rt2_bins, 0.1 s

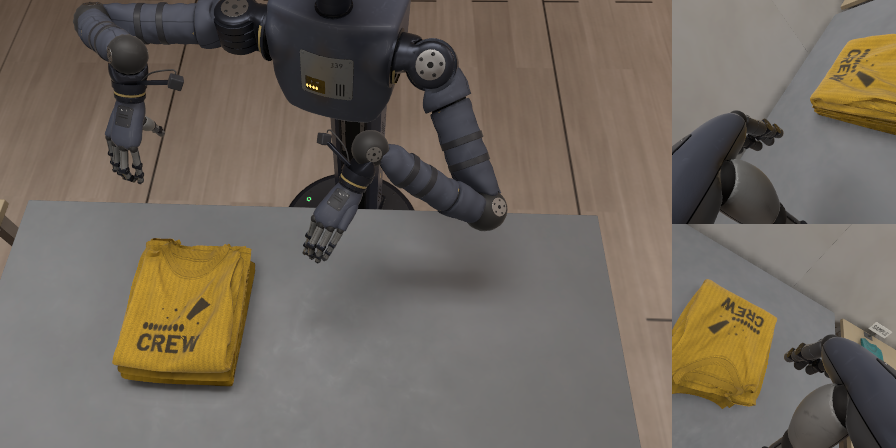R 421 -300 1193, -9 0 -100, 100 0 -9, 96, tips 15 -12 123, 21 106 124, 4 106 125, -13 107 122, -28 105 102. L 439 98 1084, 16 -6 -99, -92 34 -17, 96, tips 15 12 123, 21 -106 124, 4 -106 126, -13 -107 122, -28 -104 102. Base. Camera 962 337 2179, -44 -18 -88, -31 95 -4

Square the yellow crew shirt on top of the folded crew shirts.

1 128 128 128 128 128 128 0 128 128 128 128 128 128 128 128 128 128 128 128 128 128 128 128 128 128 128 128 128 0 128 128 128 128 128 128 128 128 128 128 128 128 128 128 128 128 128 128
